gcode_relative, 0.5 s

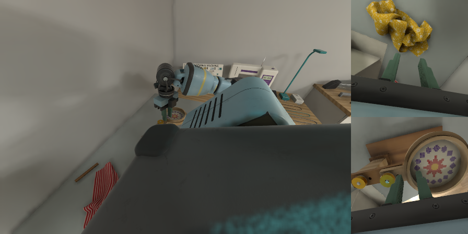R 303 -487 223, 1 1 -100, -36 -93 -2, 26. L 391 267 216, 1 0 -100, 99 16 0, 38. Base. Head -70 40. Camera 115 -80 597, 26 -72 -65, -94 -34 0

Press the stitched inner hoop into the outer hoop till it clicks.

T1 G91 G1 X0.3 Y0.6 Z-8.8 A0.0 B0.0 C-0.5 S0.3
